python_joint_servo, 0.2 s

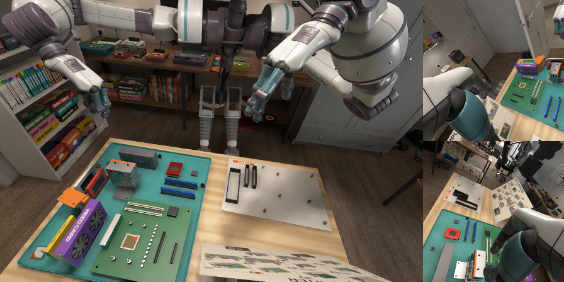R joints 68 97 -38 115 121 -65 -43, 522 -458 321, 1 -1 -100, 51 86 0, 13, tips 22 33 152, 24 78 153, 8 54 92. L joints 98 31 -41 111 77 -96 20, 656 27 460, -1 -5 -100, -67 75 -3, 118, tips 21 12 152, 34 -126 155, 9 -128 154. Torso joints 477. Base. Camera 1057 -143 694, -74 7 -67, 3 100 7
right.servo_j([1.185, 1.696, -0.667, 2.011, 2.119, -1.132, -0.758])
right.gripper.move(0.013)
right.move_thumb(0.022, 0.033, 0.152)
right.move_index(0.024, 0.078, 0.153)
right.move_middle(0.008, 0.054, 0.092)
left.servo_j([1.713, 0.545, -0.716, 1.930, 1.346, -1.677, 0.356])
left.gripper.move(0.118)
left.move_thumb(0.021, 0.012, 0.152)
left.move_index(0.034, -0.126, 0.155)
left.move_middle(0.009, -0.128, 0.154)
torso.move(0.477)
base.move(0.000, 0.000, 0.000)

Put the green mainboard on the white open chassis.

right.servo_j([1.195, 1.733, -0.735, 1.945, 2.227, -1.191, -0.990])
right.gripper.move(0.015)
right.move_thumb(0.021, 0.036, 0.152)
right.move_index(0.023, 0.077, 0.153)
left.servo_j([1.731, 0.450, -0.755, 1.841, 1.353, -1.629, 0.260])
left.gripper.move(0.119)
left.move_thumb(0.021, 0.011, 0.153)
left.move_index(0.034, -0.128, 0.154)
torso.move(0.478)
